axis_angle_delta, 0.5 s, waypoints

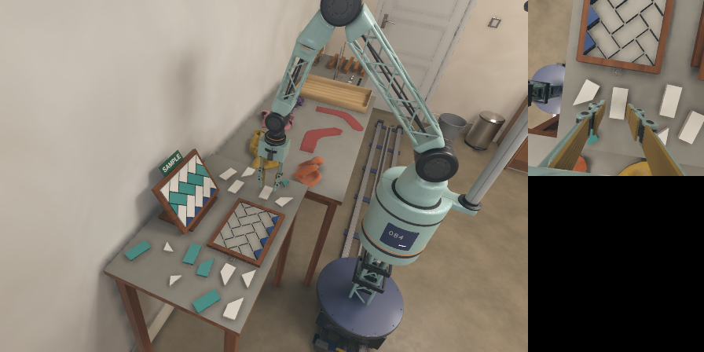R 106 -600 64, 2 1 -100, 3 -100 -1, 52. Base. Camera 1214 -274 1084, -73 -23 -65, -38 92 10

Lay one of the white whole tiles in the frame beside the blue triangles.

position: -1.1 -0.7 -1.2; rotation: -0.53 0.85 0.00 1.3
base: 0.0 0.0 0.0
